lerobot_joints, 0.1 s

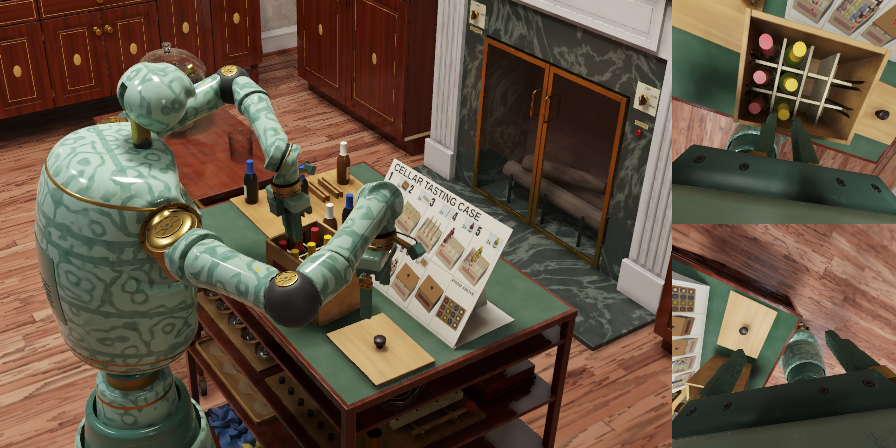R joints 122 75 -101 113 -122 121 -137, 420 -383 1039, 0 0 -100, -72 -70 0, 110. L joints 114 13 -104 110 121 -92 137, 414 8 966, 12 3 -99, 23 -97 0, 21. Torso joints 290. Base. Camera -286 -1653 2072, 38 77 -51, 90 -44 0
{"right_j1.pos": 121.6, "right_j2.pos": 75.4, "right_j3.pos": -100.6, "right_j4.pos": 113.4, "right_j5.pos": -121.7, "right_j6.pos": 121.1, "right_j7.pos": -137.4, "right_grip.pos": 100, "left_j1.pos": 114.4, "left_j2.pos": 12.9, "left_j3.pos": -104.4, "left_j4.pos": 110.2, "left_j5.pos": 120.8, "left_j6.pos": -92.0, "left_j7.pos": 136.5, "left_grip.pos": 19, "t1.pos": 289.7, "forward.pos": 0.0, "left.pos": 0.0, "turn_left.pos": 0.0}

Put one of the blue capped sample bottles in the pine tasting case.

{"right_j1.pos": 121.6, "right_j2.pos": 75.3, "right_j3.pos": -100.6, "right_j4.pos": 113.4, "right_j5.pos": -121.7, "right_j6.pos": 121.1, "right_j7.pos": -137.3, "right_grip.pos": 100, "left_j1.pos": 117.6, "left_j2.pos": 18.1, "left_j3.pos": -103.1, "left_j4.pos": 111.0, "left_j5.pos": 125.4, "left_j6.pos": -94.3, "left_j7.pos": 132.1, "left_grip.pos": 28, "t1.pos": 289.6, "forward.pos": 0.0, "left.pos": 0.0, "turn_left.pos": 0.0}
